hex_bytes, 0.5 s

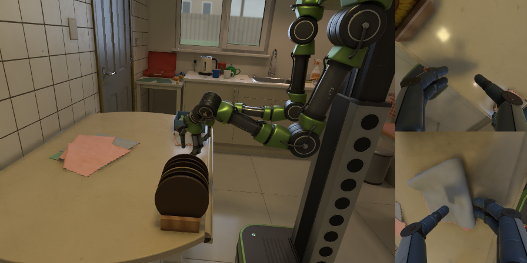R 33 533 1288, -42 91 -2, 91 42 5, 45, tips 0 -31 145, 12 31 146, -12 30 146. L -10 436 911, -9 99 11, -64 -14 76, 48, tips 0 34 146, 12 -32 147, -12 -32 147. Base. Camera 1342, 2 36 93, 100 -6 0

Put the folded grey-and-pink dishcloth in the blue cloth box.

8088026E48CA7E77D1A598008008008008008008008008008008008008008008009DD800800800800800800800800800800800800
